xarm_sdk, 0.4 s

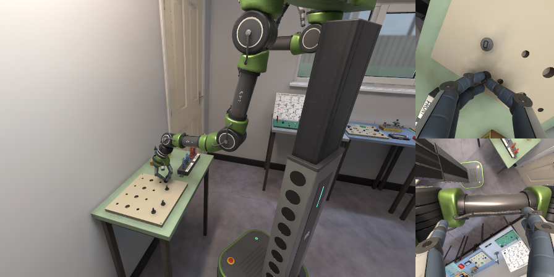R 250 -231 1642, 0 0 -100, 100 0 0, 126, tips 0 -75 146, 12 74 147, -12 74 147. L 459 401 870, -5 -10 -99, 44 89 -11, 0, tips 0 9 145, 12 -9 147, -12 -7 146. Base. Camera -365 775 1537, 70 -57 -43, -63 -78 2
right.set_servo_cartesian([249.7, -231.3, 1641.9, -179.9, 0.0, 90.0])
right.set_gripper_position(850)
right.move_thumb(0.0, -74.8, 145.6)
right.move_index(11.5, 73.6, 146.7)
right.move_middle(-11.5, 73.6, 146.7)
left.set_servo_cartesian([459.5, 400.8, 870.2, -173.5, 0.2, 153.9])
left.set_gripper_position(0)
left.move_thumb(0.0, 9.5, 145.4)
left.move_index(11.5, -8.7, 146.9)
left.move_middle(-11.5, -6.5, 145.6)
base.move(0.0, 0.0, 0.0)

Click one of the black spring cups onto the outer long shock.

right.set_servo_cartesian([249.3, -231.2, 1642.1, -179.9, 0.0, 90.0])
left.set_servo_cartesian([484.5, 350.7, 935.1, -173.5, 0.2, 157.0])
left.move_thumb(0.0, 6.5, 143.6)
left.move_index(11.5, -3.6, 144.9)
left.move_middle(-11.5, -6.2, 145.4)
base.move(0.0, -0.1, 0.0)
